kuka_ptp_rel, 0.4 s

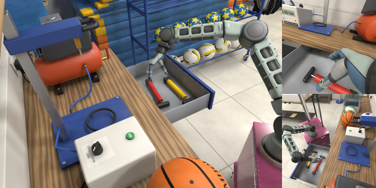R joints 59 53 70 77 -4 66 -33, 920 -195 909, -32 39 -86, 78 63 0, 81, tips 12 -8 104, 17 85 105, 3 87 106, -11 87 103, -23 83 88. Camera 671 673 1576, 29 -69 -66, -94 -32 -8

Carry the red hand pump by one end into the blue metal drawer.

PTP_REL {A1 -0.15, A2 -0.39, A3 0.09, A4 -1.10, A5 0.27, A6 1.14, A7 0.22}
SET_index({index_x 0.1, index_y 2.1, index_z -1.4})
SET_little({little_x -0.8, little_y 1.8, little_z -1.0})
